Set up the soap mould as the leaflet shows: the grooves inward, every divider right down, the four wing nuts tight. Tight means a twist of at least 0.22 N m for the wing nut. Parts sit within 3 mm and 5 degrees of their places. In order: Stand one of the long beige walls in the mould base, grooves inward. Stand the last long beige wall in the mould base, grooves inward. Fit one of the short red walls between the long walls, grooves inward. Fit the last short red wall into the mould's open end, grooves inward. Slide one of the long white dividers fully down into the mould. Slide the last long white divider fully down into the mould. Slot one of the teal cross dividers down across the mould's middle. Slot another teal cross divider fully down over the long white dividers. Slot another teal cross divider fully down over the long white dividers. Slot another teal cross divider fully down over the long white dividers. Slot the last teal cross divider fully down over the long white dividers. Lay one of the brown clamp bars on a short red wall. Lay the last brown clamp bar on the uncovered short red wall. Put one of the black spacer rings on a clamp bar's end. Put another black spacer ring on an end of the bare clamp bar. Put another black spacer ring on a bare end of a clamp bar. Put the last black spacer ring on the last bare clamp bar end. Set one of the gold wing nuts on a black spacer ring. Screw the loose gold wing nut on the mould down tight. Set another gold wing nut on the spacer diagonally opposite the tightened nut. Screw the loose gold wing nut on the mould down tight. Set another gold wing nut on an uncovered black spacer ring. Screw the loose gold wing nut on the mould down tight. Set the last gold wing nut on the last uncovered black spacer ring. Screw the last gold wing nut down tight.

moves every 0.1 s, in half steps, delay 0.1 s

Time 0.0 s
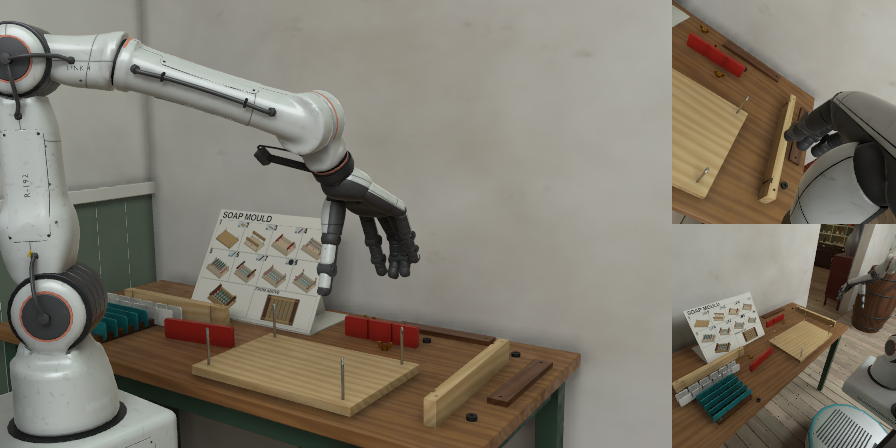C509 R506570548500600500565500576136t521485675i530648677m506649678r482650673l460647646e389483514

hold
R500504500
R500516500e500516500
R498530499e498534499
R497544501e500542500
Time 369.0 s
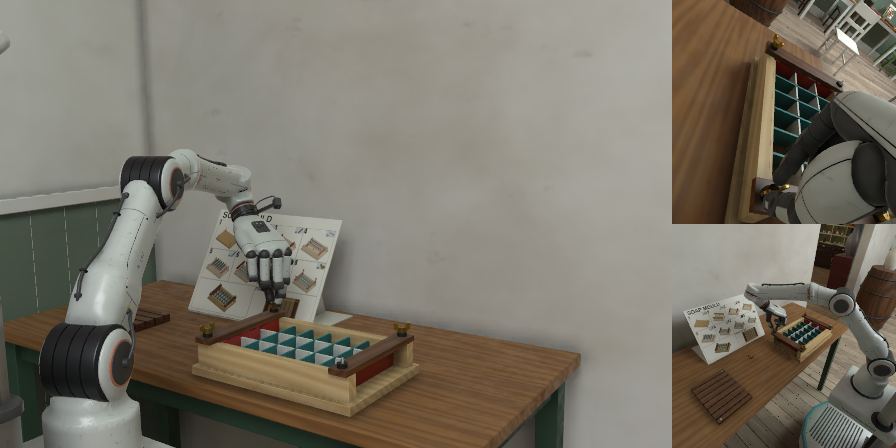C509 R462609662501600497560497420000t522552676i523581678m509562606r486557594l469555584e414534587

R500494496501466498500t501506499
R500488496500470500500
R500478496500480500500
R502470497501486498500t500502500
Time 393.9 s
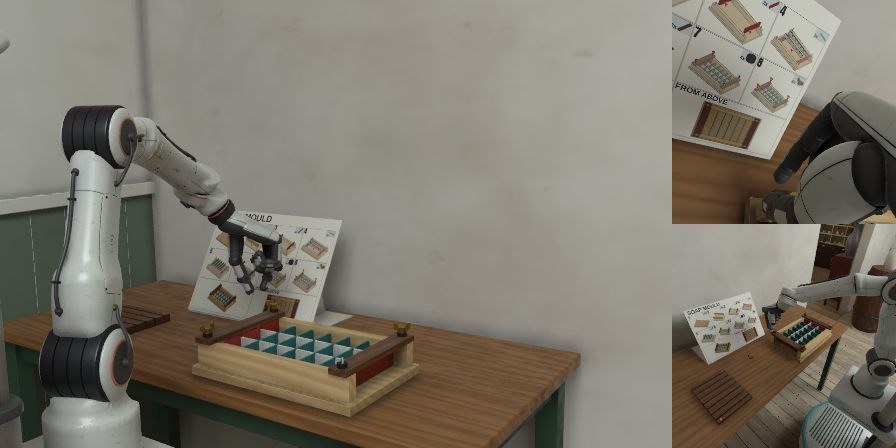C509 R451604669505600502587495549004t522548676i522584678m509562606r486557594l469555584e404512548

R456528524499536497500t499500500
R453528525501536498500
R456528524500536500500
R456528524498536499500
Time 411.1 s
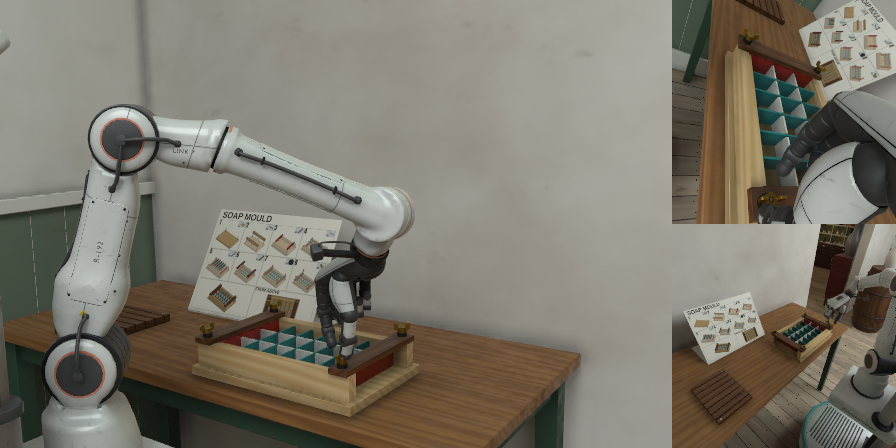C509 R499606570499600503459496591020t523536677i522594678m508562605r486557594l469556585e420512529

Rt498501500
hold
Rt499505500i500497500
Rt499511499i500491500
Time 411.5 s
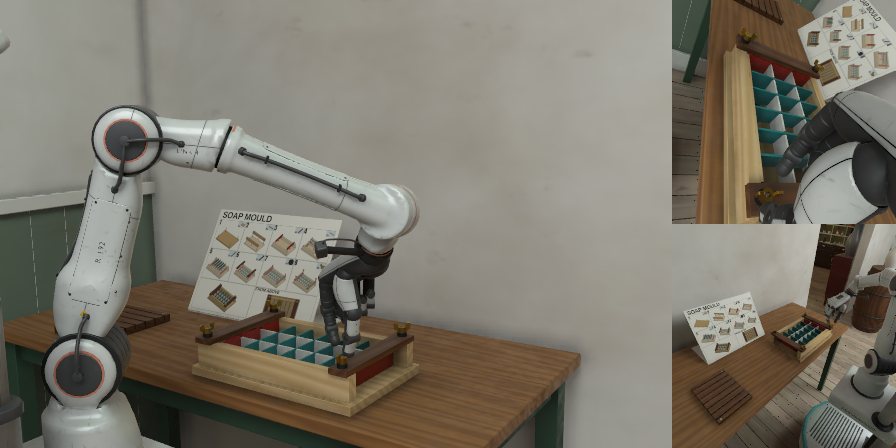C509 R500605569499600503459497591018t522538677i522594678m508562605r486557594l469556585e421512529

Rt500512499i501489500
Rt500505500i501490500
Rt500502500
Rt500499500i499500500
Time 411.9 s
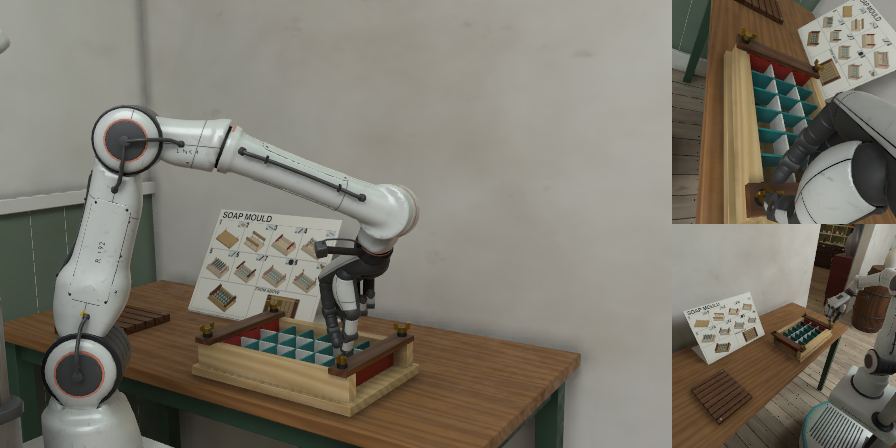C509 R500605569499600503459497591002t521549676i524583678m508562605r486557594l469556585e421512529

Rt500504499i499496499m500500499r500500499l501500499
Rt500500501i499499500m501500500r500499500l501500500
Rt500501500i500498500
Rt500507498i501493498m500500498r500500498l500500498
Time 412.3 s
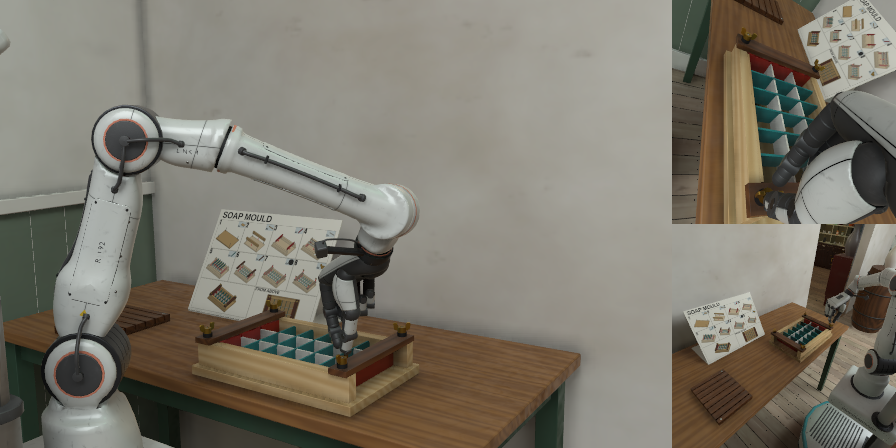C509 R500605569499600503459497591000t521550677i523580678m509562605r486557594l470556584e421512529

Rt500502500i500501500m500500501r500501500l500500501
Rl500500501
Rr500500501
hold
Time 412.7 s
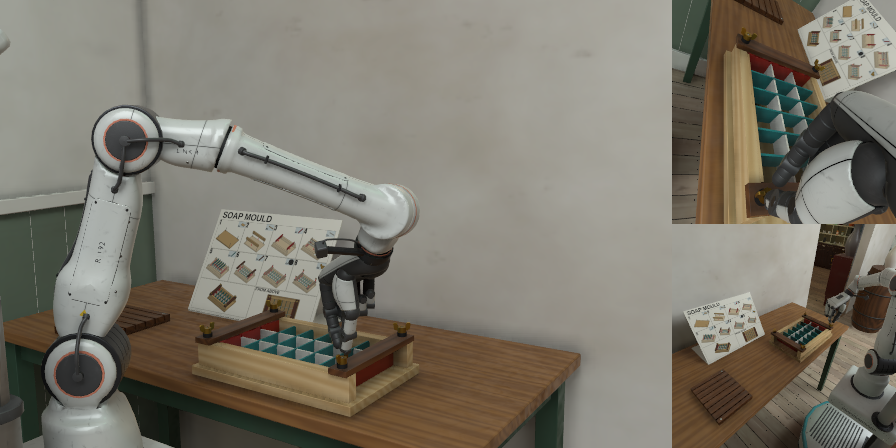C509 R500605569499600503459497591000t521552677i523581678m509562606r486557594l470556585e421512529

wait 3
R498498499
hold
R497498501
hold
hold
R500506500
R500514500
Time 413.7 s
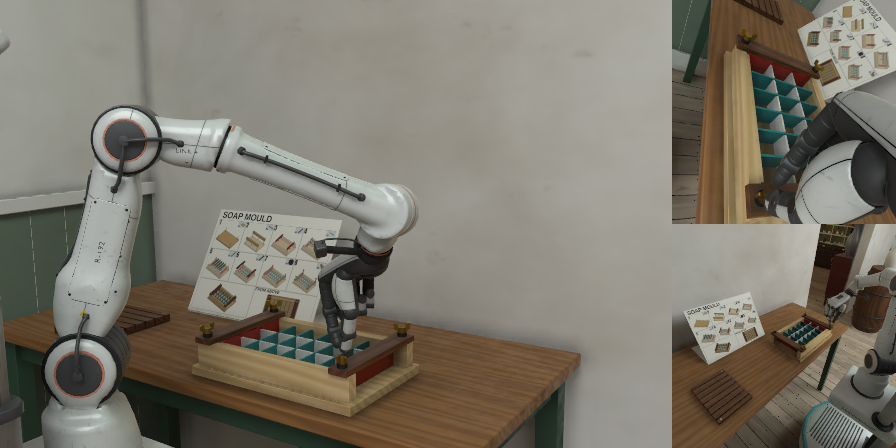C509 R500605569499600503459497591000t521552677i523581678m509562606r486557594l470556585e421512529

R500516500500502500500
R498512499500508500500
R498508499500522500500
R497504501501532498500
